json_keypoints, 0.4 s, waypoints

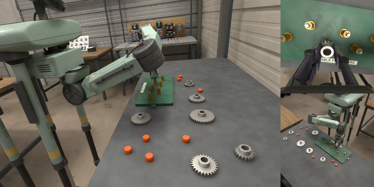R 532 312 83, 10 -2 -100, 13 -99 4, 28. Base. Camera 639 -640 387, -19 89 -41, 98 16 -11
{"arm": {"points": [520.2, 314.4, 202.0, 528.5, 335.4, 81.8, 534.6, 287.7, 83.5]}, "base": [0.0, 0.0, 0.000]}

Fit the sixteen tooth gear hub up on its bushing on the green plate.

{"arm": {"points": [522.5, 313.9, 196.2, 534.6, 330.2, 76.4, 533.5, 291.3, 77.3]}, "base": [0.1, 0.0, 0.000]}
